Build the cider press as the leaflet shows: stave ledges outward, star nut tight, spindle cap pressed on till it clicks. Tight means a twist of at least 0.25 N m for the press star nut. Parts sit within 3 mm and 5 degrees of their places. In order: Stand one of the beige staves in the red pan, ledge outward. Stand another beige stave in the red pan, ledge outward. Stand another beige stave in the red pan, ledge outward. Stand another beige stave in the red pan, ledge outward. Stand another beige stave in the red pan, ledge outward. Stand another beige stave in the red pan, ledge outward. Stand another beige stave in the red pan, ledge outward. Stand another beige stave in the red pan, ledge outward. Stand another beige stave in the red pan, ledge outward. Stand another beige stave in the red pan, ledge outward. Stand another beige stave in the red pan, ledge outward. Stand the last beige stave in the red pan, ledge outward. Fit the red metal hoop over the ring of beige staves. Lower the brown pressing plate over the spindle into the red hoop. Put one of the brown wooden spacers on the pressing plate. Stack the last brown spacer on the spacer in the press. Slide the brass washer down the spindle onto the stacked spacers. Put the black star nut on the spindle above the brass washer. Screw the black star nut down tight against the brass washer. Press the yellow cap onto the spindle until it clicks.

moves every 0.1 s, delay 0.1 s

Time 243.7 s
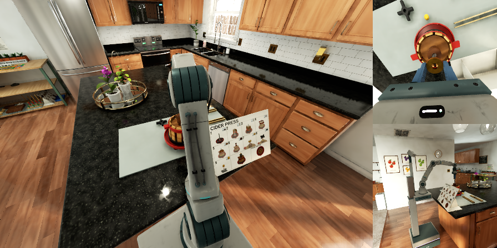C541 R495609412500600502599500516042e504540324 E469541

R500510500
R500511500
R500514500
R500522500
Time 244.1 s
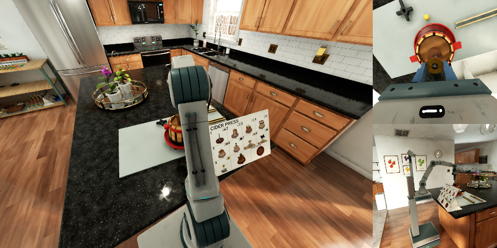C541 R495613412500600502599500516042e504540325 E469541

R500527500
R500525500
R500518499
R500511499
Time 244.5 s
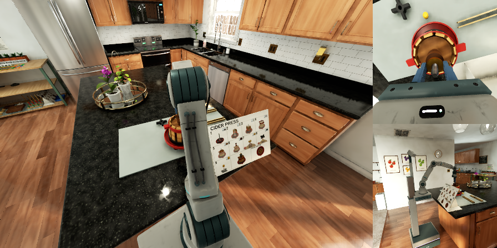C541 R495624412500600502599500516042e503541327 E469541

R500506500
R500503500
hold
hold
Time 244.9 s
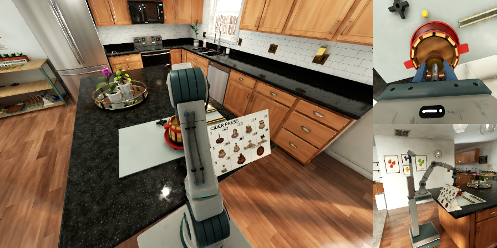C541 R495626412500600502599500516042e503542327 E469541

hold
R500499500500500500516
hold
hold
hold
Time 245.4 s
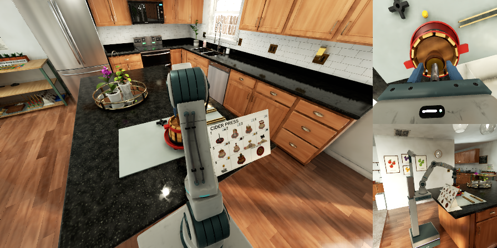C541 R495626412500600502599500516058e503542327 E469541

R500496500
R500488500
R499486505501500500500
R497491513503499500500
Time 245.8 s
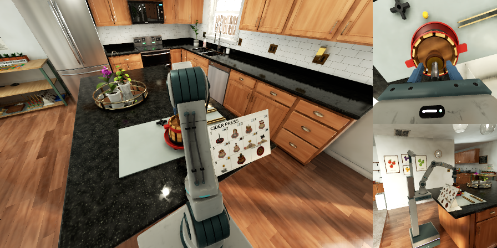C541 R495622413500600503599500517058e503541327 E469541

R490503524505498501540
R480514534507497502540
R471524539509496502540
R463531540511495502513
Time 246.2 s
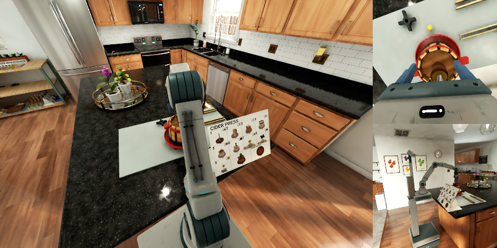C541 R487627426497599512598500521106e500547334 E469541

R459535537511495502500
R457537535511495503500
R458540534511495503500
R459542532511495503500
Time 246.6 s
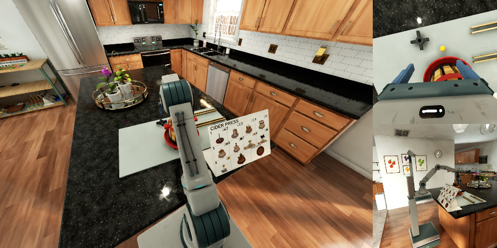C541 R470643442493596527596500528110e493559344 E469541

R461543530510496503500
R463545528510496504500
R470542522508496503500
R482536514505498502500
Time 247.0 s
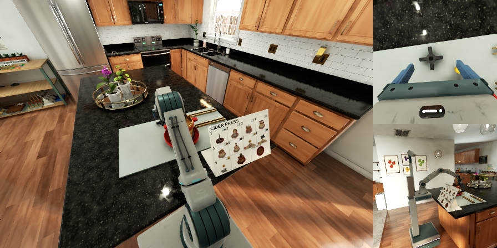C541 R455661453487592538594500534110e486574353 E469541

R491524507503499501500
R497511502
hold
hold
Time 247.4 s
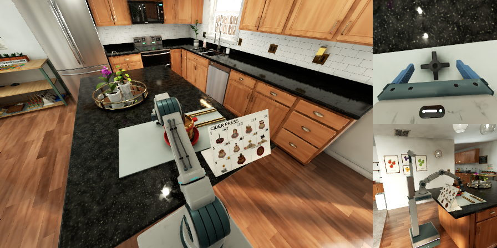C541 R452667455486590540594499534110e485579355 E469541

hold
R500509501
R499517501500501501500
R499520501
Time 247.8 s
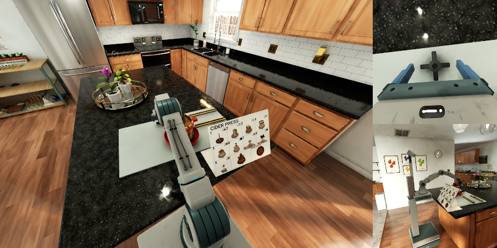C541 R452671455486590540594500534110e484581356 E469541

R500516500
R501512500
R500509500
R500506500
